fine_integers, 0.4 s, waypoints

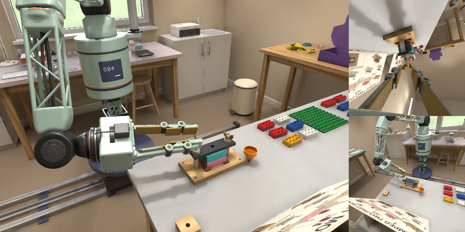R 950 26 137, 23 97 -10, -90 25 34, 37. Camera 1393 -245 500, -78 39 -49, 46 89 -3
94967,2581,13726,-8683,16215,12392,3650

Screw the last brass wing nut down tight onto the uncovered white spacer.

94963,2558,13188,-8563,16328,12544,2892
